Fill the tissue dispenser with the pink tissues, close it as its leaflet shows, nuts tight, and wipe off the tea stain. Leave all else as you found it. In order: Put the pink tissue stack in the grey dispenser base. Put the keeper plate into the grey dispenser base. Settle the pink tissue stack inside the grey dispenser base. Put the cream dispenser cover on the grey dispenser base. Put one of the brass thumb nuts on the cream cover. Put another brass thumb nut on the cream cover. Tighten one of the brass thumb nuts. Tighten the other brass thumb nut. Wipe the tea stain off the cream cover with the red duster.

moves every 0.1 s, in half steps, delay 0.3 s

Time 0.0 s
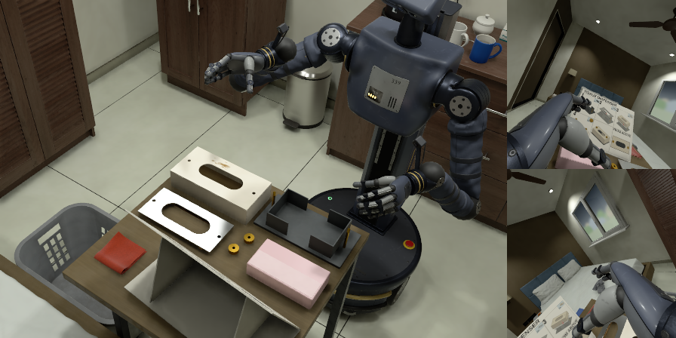C543 R495703554472522407405482524096t515488623i521606624m504606625r487607622l472604602e504757639 L580736488403524500511543590096t515512623i521394624m504394625r487393622l472396602e678793537

hold
R500496500 L500496500
R500488500e500488500 L500488500e500488500
R500478500e502476501 L500476500e502476501
R502466501e500466503 L502466501e502464501
R502456501e500458497 L502458501e498460499
R500448500e496452492 L500448500e495456493
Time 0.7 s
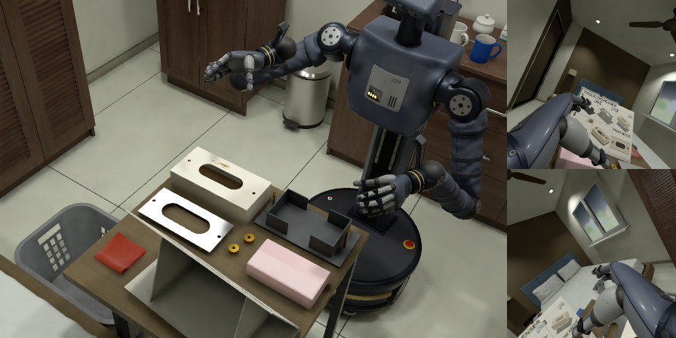C543 R495701554472522407405482524096t515488623i521606624m504606625r487607622l472604602e504756639 L580734488403524501511543590096t515512623i521394624m504394625r487393622l472396602e678793536

R500450500e498454493 L500450500e495456493
R500456500e500458497 L500456500e498458499
R500460500e500460500 L500460500e499458502
R500458500e500458500 L500458500e500458500
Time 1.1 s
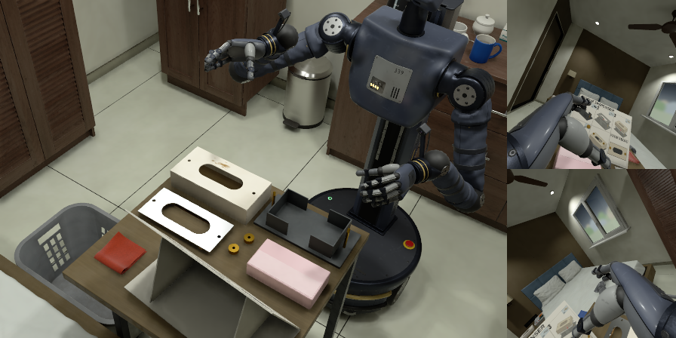C543 R495691554472522407405482524096t515488623i521606624m504606625r487607622l472604602e503747639 L580724488403524500511543590096t515512623i521394624m504394625r487393622l472396602e678784536

R500458500e500458500 L500458500e500458500
R500456500e500458500 L500458500e500458500
R502460501e500460503 L500460500e502458501
R502460501e500458503 L502460501e502458501
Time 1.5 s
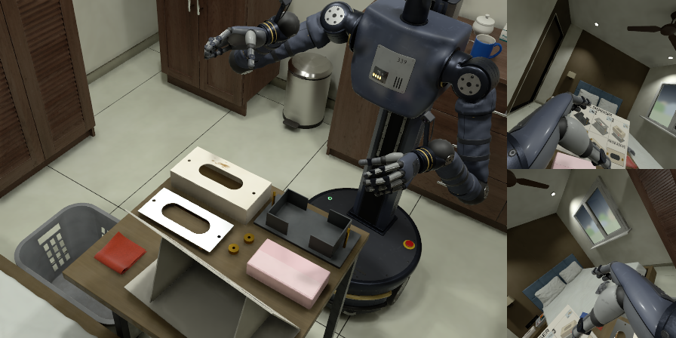C543 R495682554472522407405482524096t515488623i521606624m504606625r487607622l472604602e503738638 L580715488403524500511543590096t515512623i521394624m504394625r487393622l472396602e677775535

R500460500e500458500 L502460501e500460500
R500460500e500462500 L500462500e499462502
R500460500e501460498 L500458500e498460499
R500460500e502460501 L500460500e500460500
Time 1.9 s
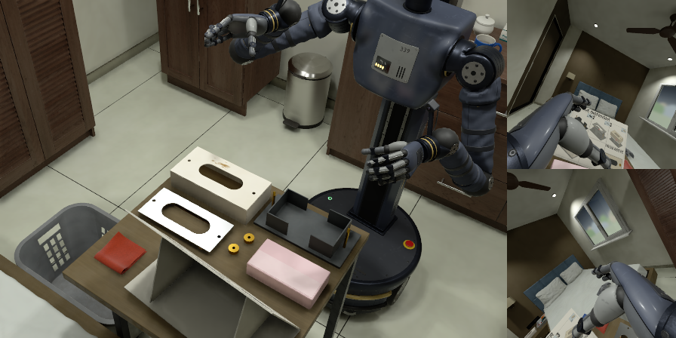C543 R495673554472522407405482524096t515488623i521606624m504606625r487607622l472604602e503729638 L580706488403524501511543590096t515512623i521394624m504394625r487393622l472396602e678766535

R500460500e502460501 L500460500e502460501
R500460500e500460500 L500460500e500458500
R500460500e500460500 L500460500e500460500
R500464500e500462503 L500464500e502462504
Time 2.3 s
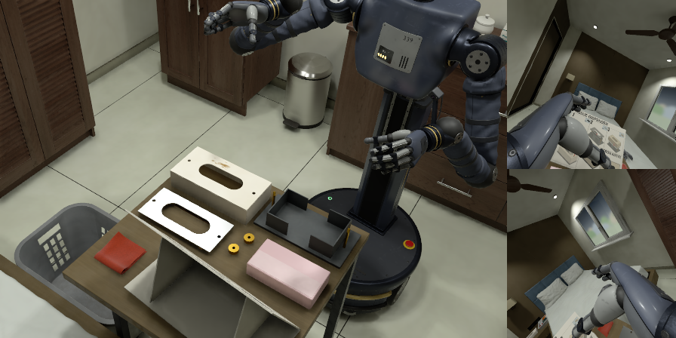C543 R495665554472522407405482524096t515488623i521606624m504606625r487607622l472604602e503720638 L580697488403524500511543590096t515512623i521394624m504394625r487393622l472396602e677757535

R500472500e505466509 L500472500e507462511
R502484501e504480508 L500484500e506476508
R502494501
L500500500
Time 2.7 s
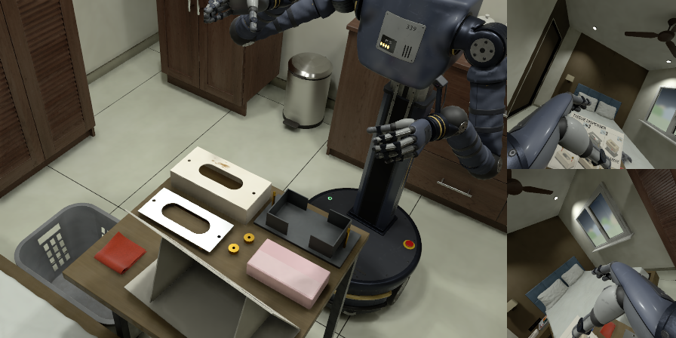C543 R495656554472522407405482524096t515488623i521606624m504606625r487607622l472604602e503711638 L580689488403524501511543590096t515512623i521394624m504394625r487393622l472396602e678749536

hold
hold
hold
B501500498
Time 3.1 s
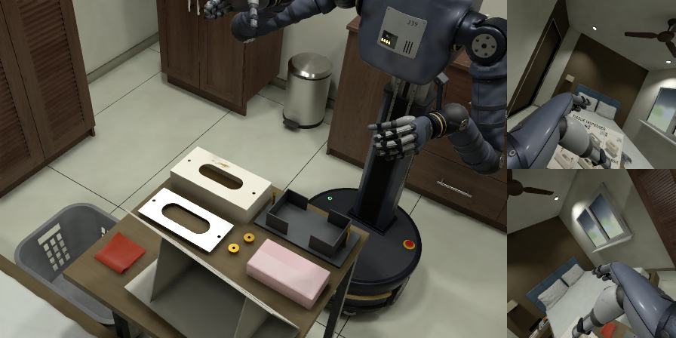C543 R495655554472522407405482524096t515488623i521606624m504606625r487607622l472604602e504709640 L580688488403524501511543590096t515512623i521394624m504394625r487393622l472396602e678746537

B503500488
B506500472
L496500499 B509500456
R495502504 L493500502 B513499444
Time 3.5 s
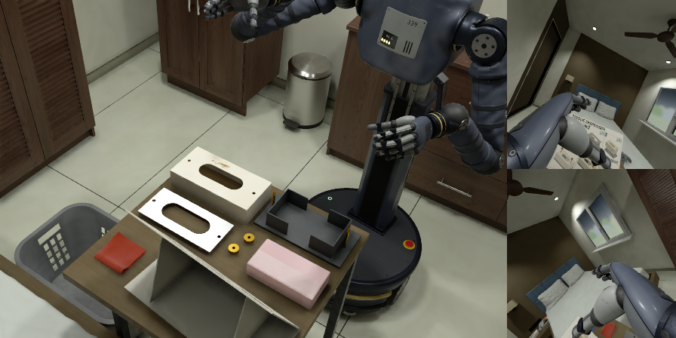C543 R495655555472522407405482524096t515488623i521606624m504606625r487607622l472604602e504709640 L579688488403524501511543590096t515512623i521394624m504394625r487393622l472396602e678746536

B515499435
R498500503 B516499430
B516499430
L502498501 B515499433
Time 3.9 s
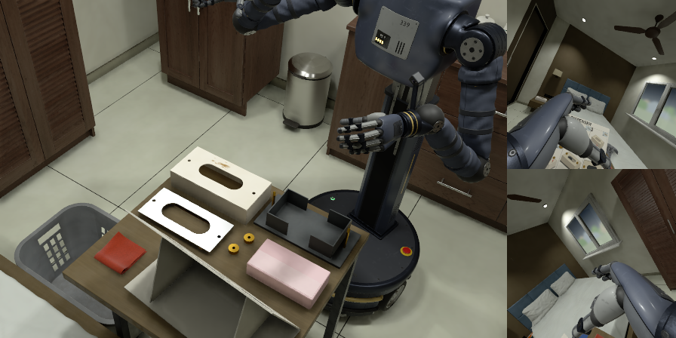C543 R484655571459522412409482538096t515488623i521606624m504606625r487607622l472604602e505709652 L558688494404524515524543587096t515512623i521394624m504394625r487393622l472396602e666746529

B513499441
B511499453
B508500467
R501498496 B504500483
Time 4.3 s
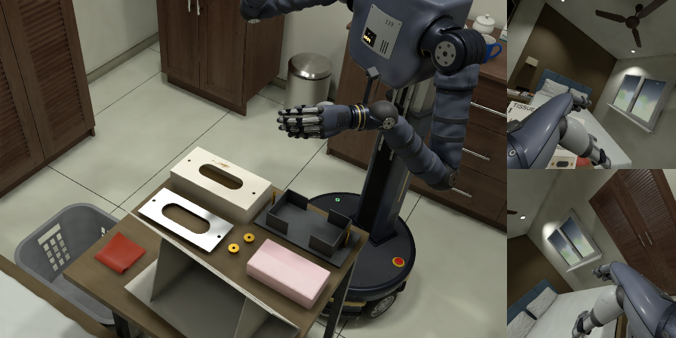C543 R473655598442522422419482555096t515488623i521606624m504606625r487607622l472604602e510709673 L530688507409524534541542581096t515512623i521394624m504394625r487393622l472396602e642746519

L505500497 B505500496
R505498495 L505498495 B515500504
L501500496 B530500508
B544500511
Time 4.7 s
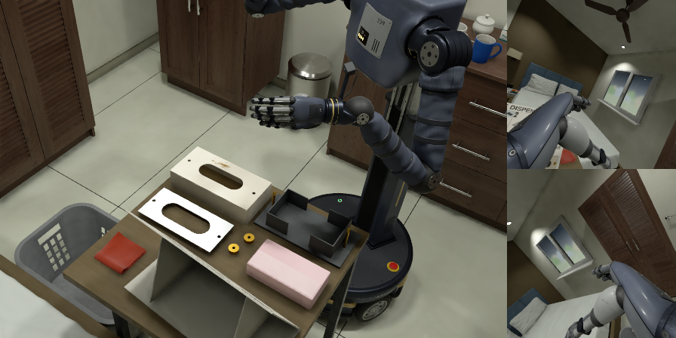C543 R470655609436522427423483562096t515488623i521606624m504606625r487607622l472604602e514709683 L518688514412524541548543577096t515512623i521394624m504394625r487393622l472396602e629746516

R481508493 B553501514
B558501515
B557501513
B552500511
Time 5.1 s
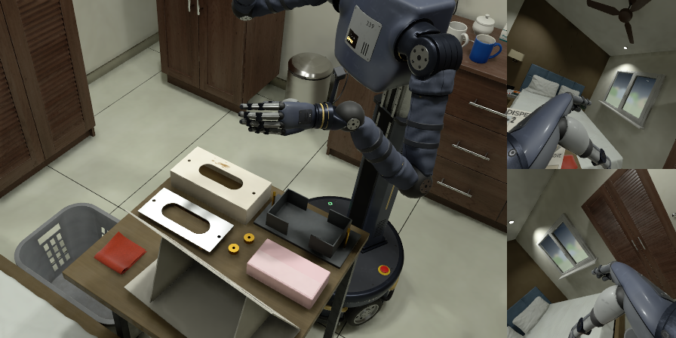C543 R458655599437522425422482560096t515488623i521606624m504606625r487607622l472604602e503709675 L509687505411524539546543578096t515512623i521394624m504394625r487393622l472396602e620746511

B543500510
B531500508
B516500505
B504500505
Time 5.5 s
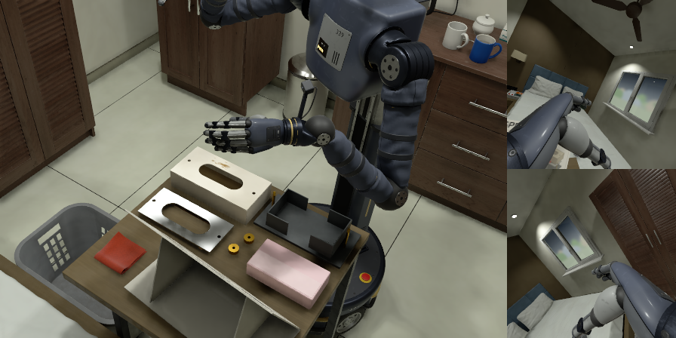C543 R436655581440523423420482557096t515488623i521606624m504606625r487607622l472604602e479709659 L491688489410524536543542580096t515512623i521394624m504394625r487393622l472396602e603746500

B499500514
B499500528
R499500496 L501500496 B500500543
B500500554
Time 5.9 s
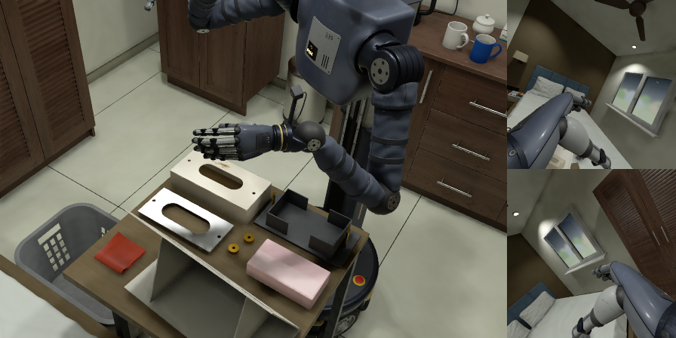C543 R431656575442523422419482555096t515488623i521606624m504606625r487607622l472604602e470709653 L488688484409524534541542581096t515512623i521394624m504394625r487393622l472396602e597746495

B500500563
R505498498 L504500500 B500500569
R506496501 B500500574
B500500576
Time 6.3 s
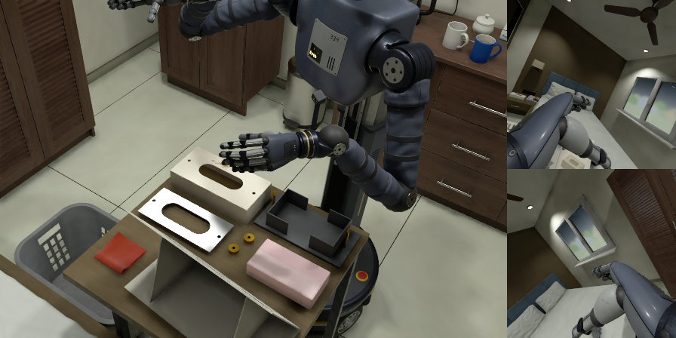C543 R434656555453523415412483544096t515488623i521606624m504606625r487607622l472604602e463709639 L503688472405524521530542585096t515512623i521394624m504394625r487393622l472396602e608745498

L499500497 B500500574
B500500569
B500500563
B500500554
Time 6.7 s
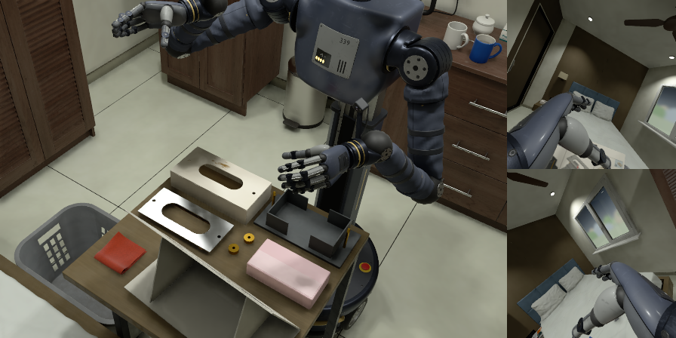C543 R446655523473522406404482523096t515488623i521606624m504606625r487607622l472604602e455709612 L531688458403524500510543590096t515512623i521394624m504394625r487393622l472396602e627745506

B500500543
R498500504 L497500503 B500500530
B500500516
R495500504 L494500502
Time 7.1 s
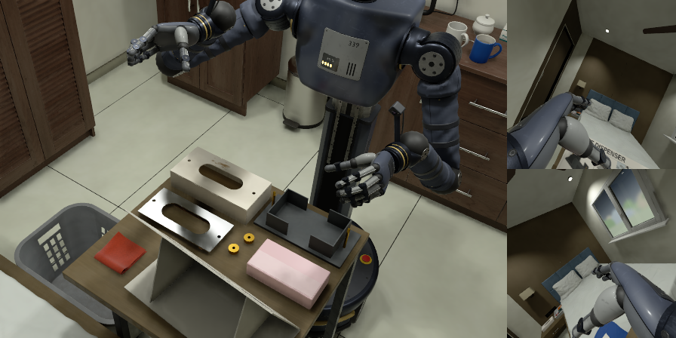C543 R460655500490522403402482506096t515488623i521606624m504606625r487607622l472604602e453709587 L555688451404524483494543590096t515512623i521394624m504394625r487393622l472396602e642745516

hold
hold
hold
hold
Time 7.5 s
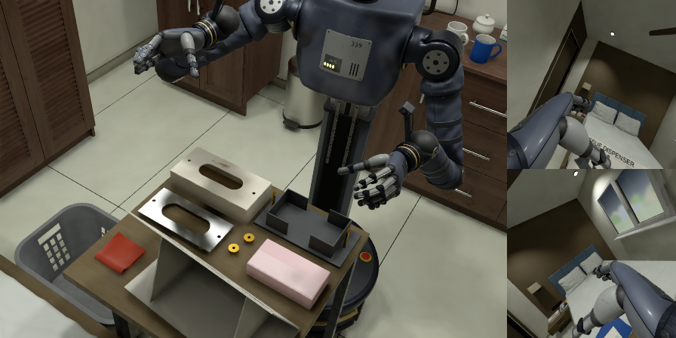C543 R463655495494522403402482502096t515488623i521606624m504606625r487607622l472604602e453709580 L561688450405524478490543590096t515512623i521394624m504394625r487393622l472396602e646746520

hold
Lt500503499i500496498m500498499
Lt500511495i500486493m500491496r500495498l500498499
Lt500518489i500481488m500485491r500489494l499493495
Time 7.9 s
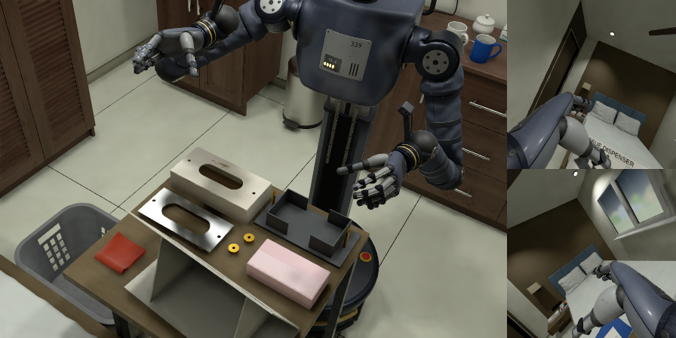C543 R463655495494522403402482502096t515488623i521606624m504606625r487607622l472604602e453709580 L560688450405524479490543590096t515512623i521394624m504394625r487393622l472396602e646746519

Lt504520485i500480486m500485489r500481487l498485488
Lt500514488i500487488m500485488l498484485
Lm500490491
Lr500493494l500495494
Ll500496496
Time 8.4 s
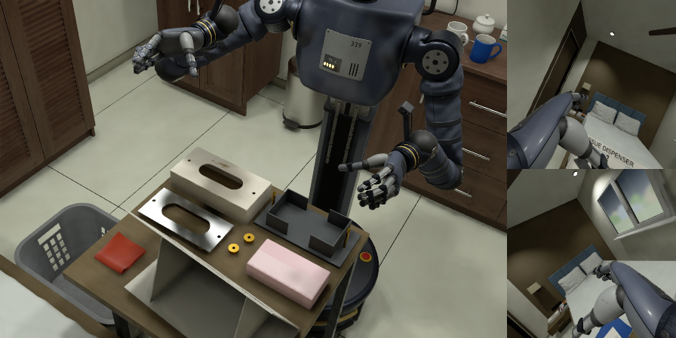C543 R463655495494522403402482502096t515488623i521606624m504606625r487607622l472604602e453709580 L560688450405524479490543590096t516529613i521377615m504380617r487382615l471389598e646746519

hold
Rr500499500
Ri501500500m501500500r500480501l501492504 Ll499496496
Ri502500500m502500500r501448487l503463506
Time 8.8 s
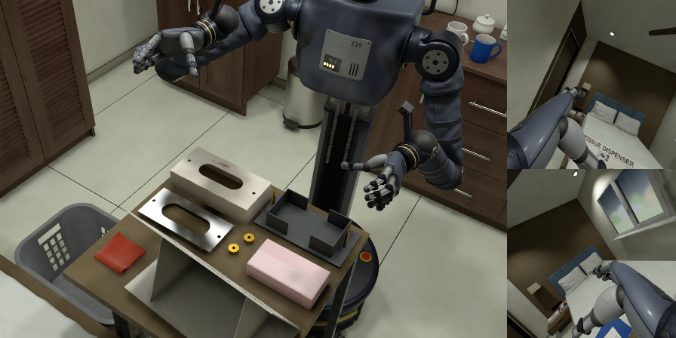C543 R463655495494522403402482502096t515488623i521606624m504606625r487607622l472604602e453709580 L560688450405524479490543590096t515536606i521371608m504370608r487370606l471380589e646746519

Ri502500500r502438457l507439486
Rr502459447l506447460
Rl504474456
Rr501499488l500496474
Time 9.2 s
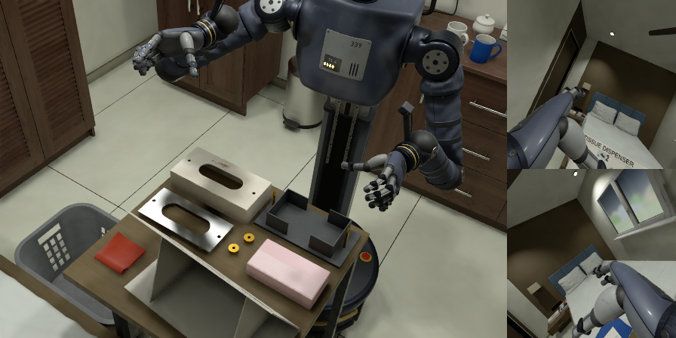C543 R463655495494522403402482502096t515488623i522605624m505606625r488581621l473591608e453709580 L560688450405524479490543590096t515537606i521371608m504370608r487369605l470376584e646746519

Rr500500498l500500492
R498502501502500503500t500504501i500493501m500496500r500500497l501501495 L498502501499500498500t500496504i500505504m500504504r500505504l501503504
R490518500518496514500t500512501i500485501m500488500r500500496 L494518505498502491500t500489509i500513510m500511510r500513510l503509511
R480538500537492525500i501486501m500488500 L487536510498502481500t500488509i500512510m500511510r500513510
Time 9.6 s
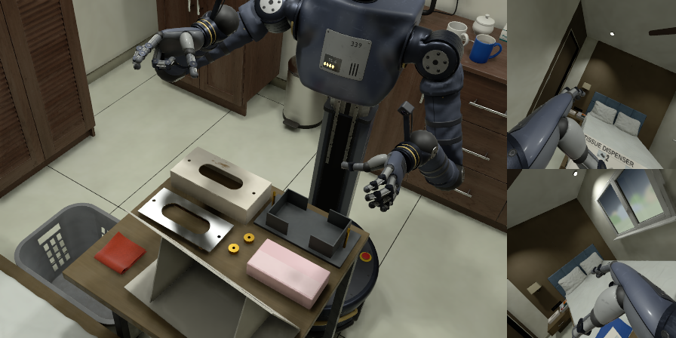C543 R463655495494522403402482502096t515488623i523606624m506606625r490540569l478538565e453709580 L560688450405524479490543590096t515537606i521371608m504370608r487369605l469375583e646746519

R474556502552488538500t500513500i501489500m500488500l500500499 L479550516496502472500t500490507i500511508m500512509r500511508l501510509
R475566507561482546500t500510500i500496500m500489500e474448581 L475560520494504469500t500494504m500506504r500505503l500503503
R483570511566474550500t500506500i500496500m500495500e475438582 L472570519493504465500t500496502m500504502r500503502l500503503
R497572515568466549500t500502500i500501500m501500500 L470576520493504462500t500498501i500502501l500502502
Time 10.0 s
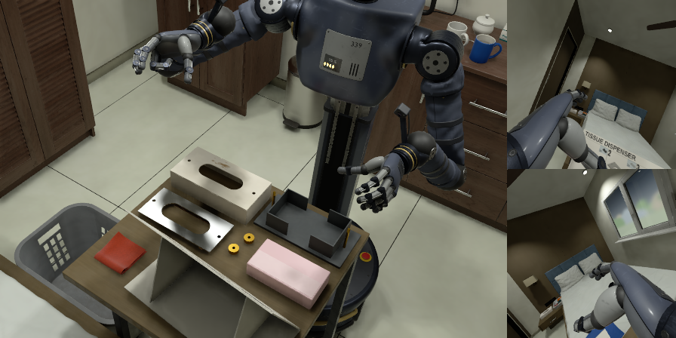C543 R461660495494535406404473496081t515498624i523592626m506596625r490540566l479539560e450707586 L559692451407530479494544590096t515528614i521381616m504379617r487380613l472383592e647745520

R510574520567460547500t500507500i500497500m500498500r500500499l500500499 L470578520494506459500t500497501i500507503m500505502
R516578523564454544500t500502500i500499500r500501500l501500500 L470578520494506459500t500503498i500499500m500501500
R514586527563448540500t500506500i500497500m500496500l500500499 L467576520495504461500t500498500i500501500m500501500
R507594532563446532500t500498500i500499500m500499500r500500501l500500501 L466576521495504461500t500500501i500497498m500498499
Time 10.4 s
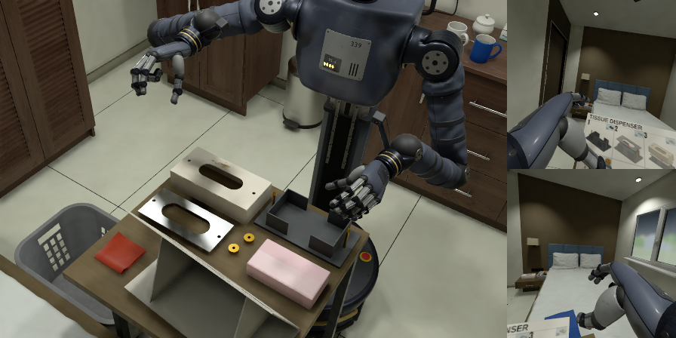C543 R457676498489571431423450461066t515507624i524587626m506588625r490540566l479539560e445695602 L553707455417552480508547588096t515521618i521387620m504385621r487385617l472388596e649745520

R497600535558444523500 L467576523494506459500t502499501
R490604536552444515500i500501500 L467578523494506459500t500501500i500498499
R485604539543444510500 L466578521492504461500t499500500
R482604542536446505500 L466578521493504462500t499500500e465502491
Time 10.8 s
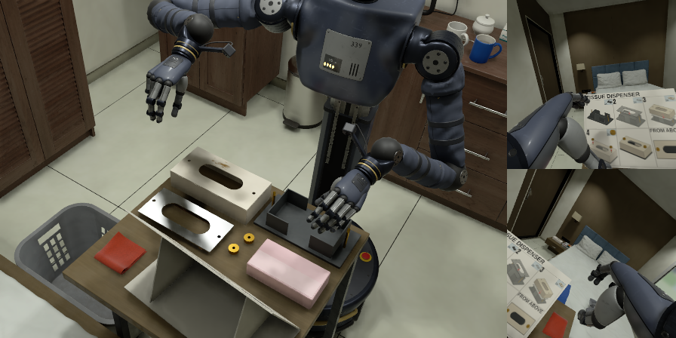C543 R460696505483592465461461417058t515511624i524585626m506585625r490541566l479539559e444686613 L547725459435573480525546585096t515520619i521389621m504387621r487385617l472389597e646745519

R476602544527450499500l500500499 L467580520498506461500e463500488
R476602544519454495500 L470580513504506459500
R473602546511460494500 L472582504514504459500
R471602548505464496500 L475582494522502460500
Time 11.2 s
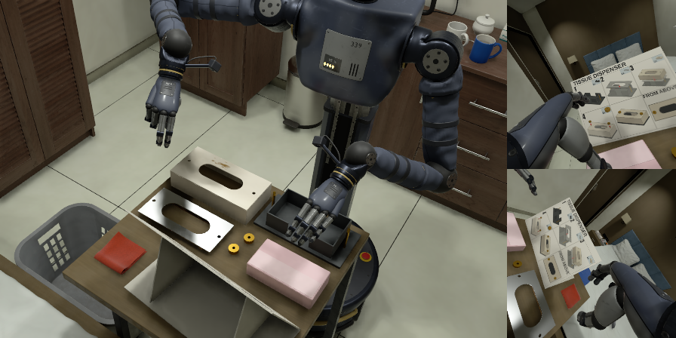C543 R456719515483598491502491400062t515509624i524585626m506585625r490540566l478539560e446679621 L540743464459588478541539582096t515520619i521387620m504386621r487385617l472389597e640746517

R469600549497470500500 L479580489524502466500
R471594548494476502500 L484574489522502473500e460484468
R473578541494482505500 L492562493513500485500e486484468
R479560531495488506500 L499548496505498494500e501492484
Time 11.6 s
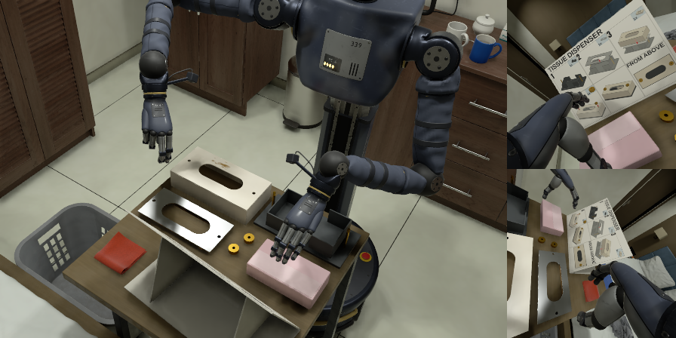C543 R451741525489599496532500405062t515508624i524586626m506585625r490540566l478539559e447675626 L535761465487598489553517583096t515520619i521387620m504386621r487385617l472389597e628746513

R489534519496494505500 L502528499
L501508502500500500500
L501500502
hold
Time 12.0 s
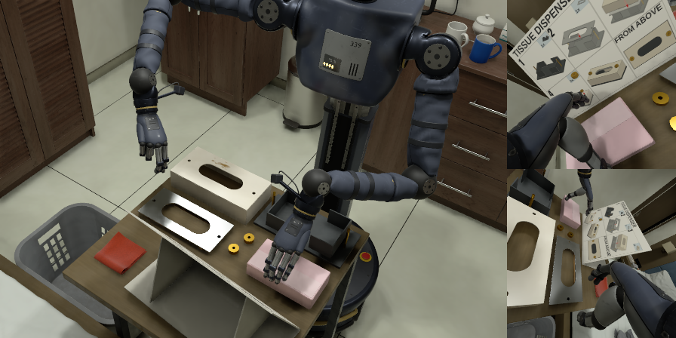C543 R445758533487599490545497411062t515508624i524586626m506585625r490540566l478539559e448675627 L534775464500600500554500584096t515520619i521387620m504386621r487385617l472389597e623743508

hold
hold
hold
R502498499
hold
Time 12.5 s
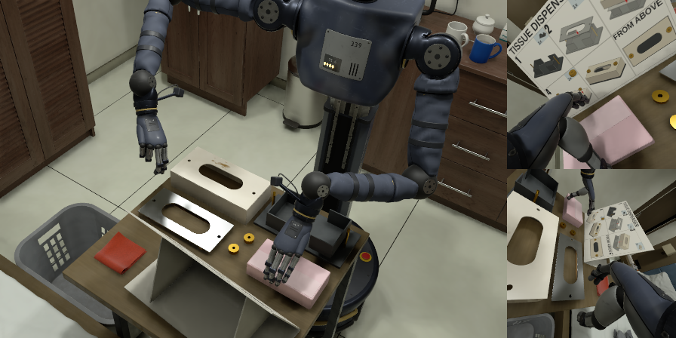C543 R444759534486598489546497411062t515508624i524586626m506585625r490540566l478539559e448675628 L534776464500600500554500584096t515520619i521387620m504386621r487385617l472389597e623743508

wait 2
L503530500
L504560502
L504562502
L501544502
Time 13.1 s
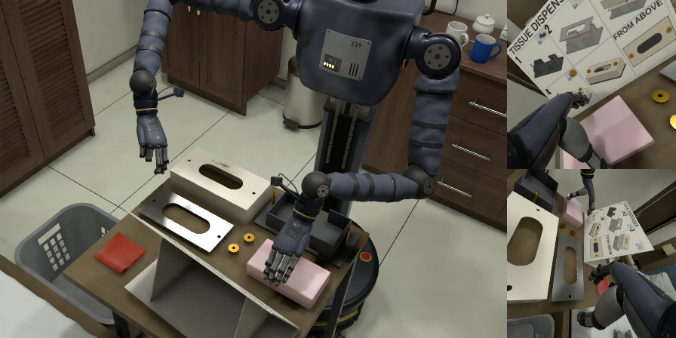C543 R444759533486598489546497411062t515508624i524586626m506585625r490540566l478539559e448675628 L534776464500600500554500584096t515520619i521387620m504386621r487385617l472389597e623743508

L500524500
hold
L502506499
Lt501498500
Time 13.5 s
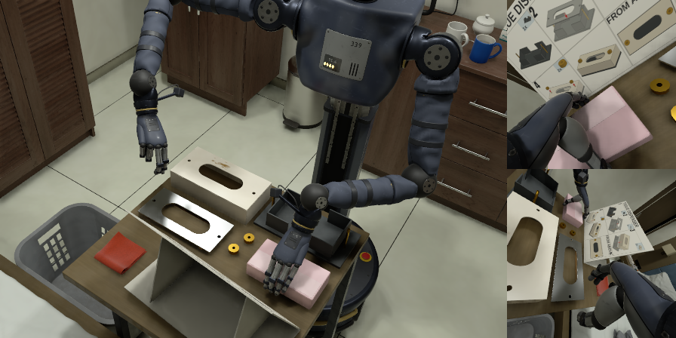C543 R444759533486598489546497411062t515508624i524586626m506585625r490540566l478539559e448675627 L534788464500600500554500584096t515521619i521387620m504386621r487385617l472389597e624745511

Lt501493503i500502502m500504502r500504502l500509506
Lt500487506i500510505m500511504r500512504l501514509
Lt500488506i500511506m500511504
Lt500498501i500512504m500510503r500509502
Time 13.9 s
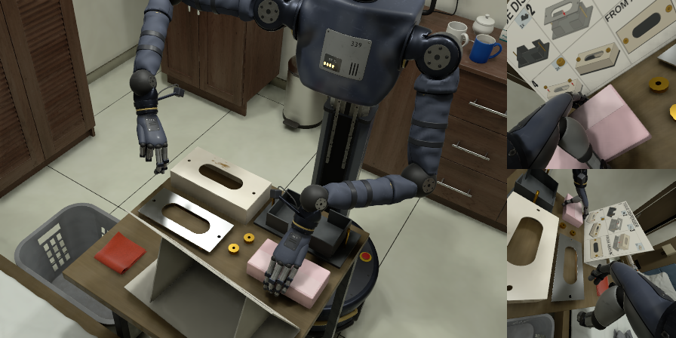C543 R444759534486598489546497411062t515508624i524586626m506585625r490540566l478539559e448675627 L534788465500600500554499584096t515521618i521387620m504386621r487385617l472389597e624745511

Lt500501499i500506502m500507501r500508501l500502501
Li500497499m500505500l500498499
Lm500505500
Lt500491503i500506502m500499500r500504500l500499499
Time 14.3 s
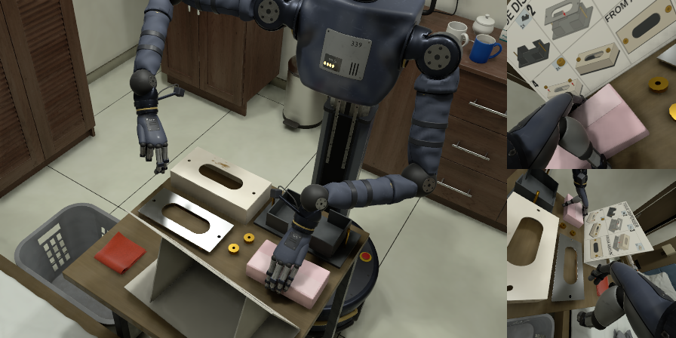C543 R445759534486598489546497411062t515508624i524586626m506585625r490540566l478539559e448675627 L535788465500600500554500584096t515520620i521395624m504398625r488397621l472400605e624745511

Lt500486504i500512503m500501500
Lt500484505i500513503m500502500l500497498
L502502499r500503501l500494497
L502488499t499489503
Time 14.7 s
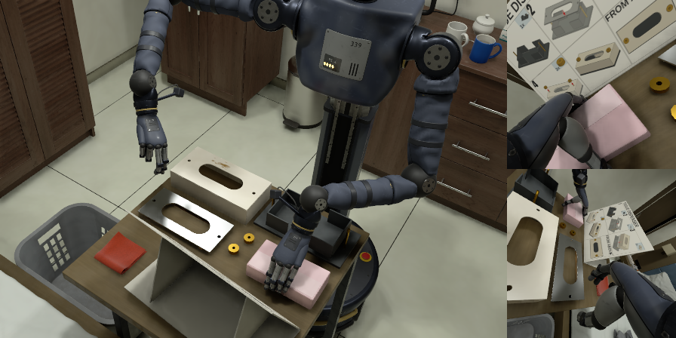C543 R444759534486598489546497411062t515508624i524586626m506585625r490540566l478539559e448675627 L534788464500600500554500584096t515520619i521393624m504401625r487401621l472399604e624745511

L500466500m500503500
L499436498t499489503i500508502r500502501l500501501
L500410500l500502501
L505394509e492484473
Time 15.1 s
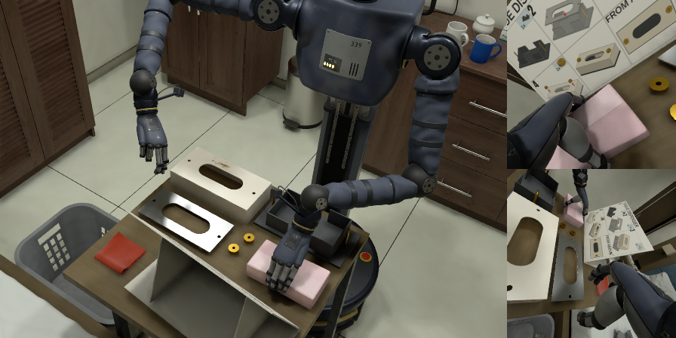C543 R444759533486598489546497411062t515508624i524586626m506585625r490540566l478539559e448675627 L535787464500600500554500584096t516514622i521399625m504400625r487401621l472394601e624745511

L510390525r500501500e493486475
L525420559t499488503i500511501m500509500l500498499e507500500
L538458592t499484504i500514501e524516527
L546486611e534522544
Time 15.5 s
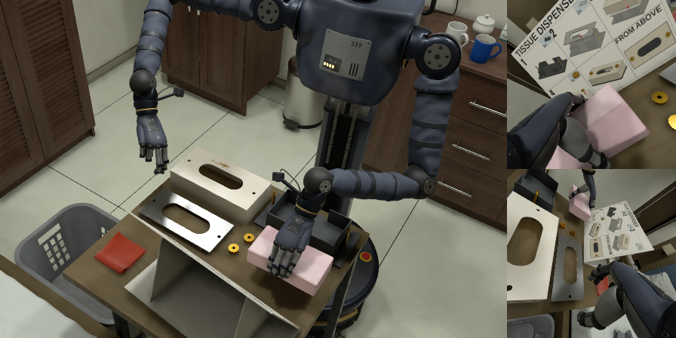C543 R444759533486598489546497411062t515508624i524586626m506585625r490540566l478539559e448674627 L535770465500600500554500584096t516513622i521399625m504399625r487400622l472396602e623743507

L548496617m500509500r500502500l500502501e536522550
L546504616e539522553
L545512607e539518553
L530532575r500502500l500498499
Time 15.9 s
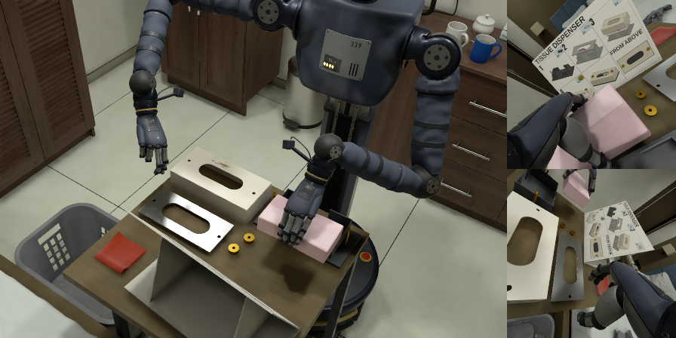C543 R444759533486598489546497411062t515508624i524586626m506585625r490540566l478539559e448675627 L541758482500600499554501584096t515514622i521400624m504400625r487400621l472394601e628745511

L517548542
L508538517
Lr500503501l500502501
L498502501
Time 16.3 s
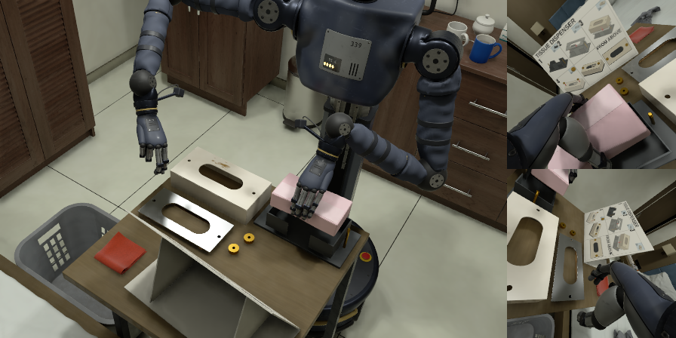C543 R444759533486598489546497411062t515508624i524586626m506585625r490540566l478539559e448675627 L550761504499600499554501584096t515514622i521400624m504401625r488401621l472395602e636749522

hold
Lr500501500l500498499
hold
L502508503500506500500
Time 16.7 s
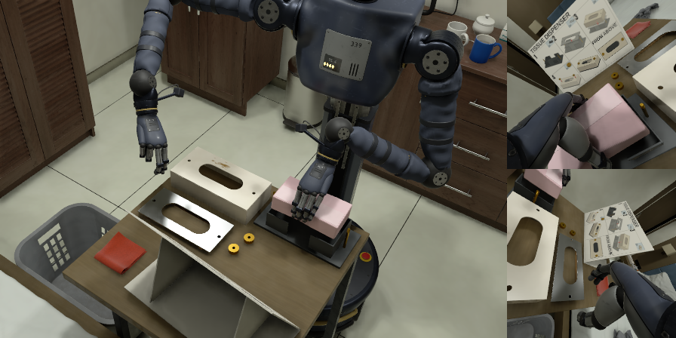C543 R444759533486598489546497411062t515508624i524586626m506585625r490540566l478539559e448675627 L550766506500600500554500584096t515514622i521400624m504401625r488401622l472396602e639749525

L505520506500510500500r500502500l500502501
L505536504
L503548500
L501556502l500498499
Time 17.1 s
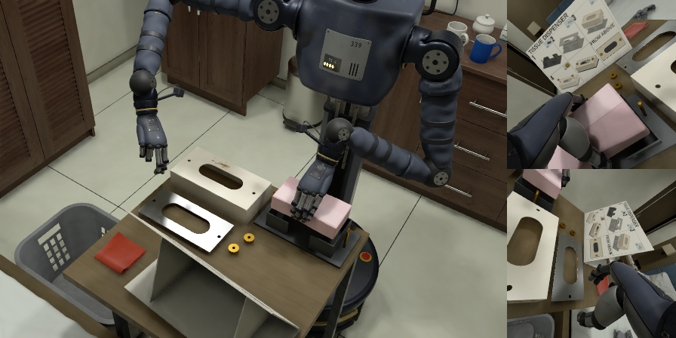C543 R444759533486598489546497411062t515508624i524586626m506585625r490540566l478539559e448675627 L551768506500600500556500583096t515514622i521401624m504401625r488401621l472394601e640749525

L501556502
L500546500e512498503
L502532499l500502501
L502518499
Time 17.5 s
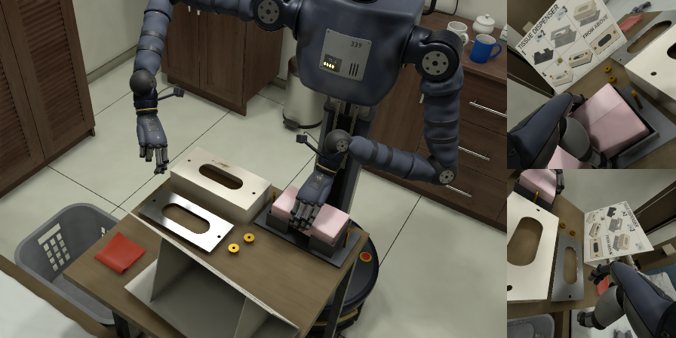C543 R444759533486598489546497411062t515508624i524586626m506585625r490540566l478539559e448675628 L551778507500600500558500582096t515514622i521401624m504401625r488401621l472394601e644748527

hold
Ll500498499
hold
hold
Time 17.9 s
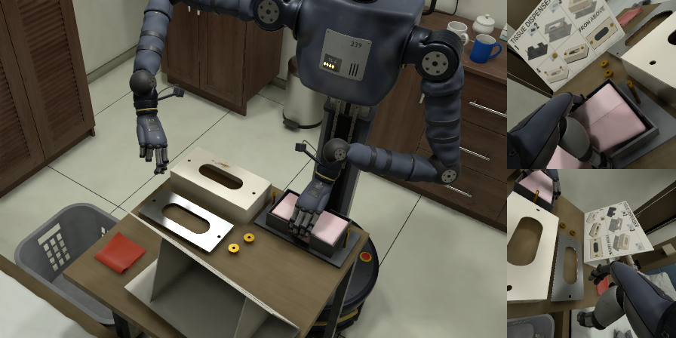C543 R444759533486598489546497411062t515508624i524586626m506585625r490540566l478539559e448675628 L551784507500600500558500582096t515514622i521401624m504401625r488401621l472396602e646748527

L500500500t500488503i500507501m500503500r500499500l500499499
Lt500496501i500496499m500494499r500492499l500498499
Lt500502498i500490497m500489498r500488498l499496497
L500498500500498500500t500503498i500491497m500490498r500490498l499496498
Lt499504498i500494498m500493499l499497498
L500496500m500498499
